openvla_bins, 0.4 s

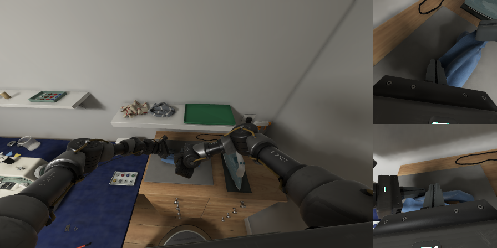R -18 164 780, -5 -21 98, 100 -4 4, 2. L -84 190 860, 69 28 67, 37 66 -65, 2. Base. Head -5 45. Camera 1645, 0 -71 -71

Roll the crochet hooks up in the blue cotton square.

128 130 127 128 118 118 7 114 118 116 134 113 97 6 128 128 128 128 128
